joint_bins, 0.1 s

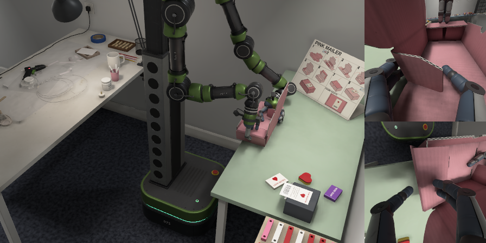R joints -14 -6 108 -20 -104 -78, 424 -127 878, 5 34 -94, 1 94 34, 43, tips 0 -33 146, 12 23 146, -12 30 146. L joints 14 17 39 51 -111 -48, 457 91 820, 23 -95 -22, -96 -19 -18, 68, tips 0 42 145, 12 -45 147, -12 -41 147. Torso joints 713. Base. Camera 804 -1579 2052, -37 71 -60, 89 46 0

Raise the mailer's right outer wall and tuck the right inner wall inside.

133 123 129 140 138 128 98 128 128 128 128 130 128 128 127 129 128 127 130 128 129 128 138 128 128 128 128 128 128 128 128 128 128 128 128 128
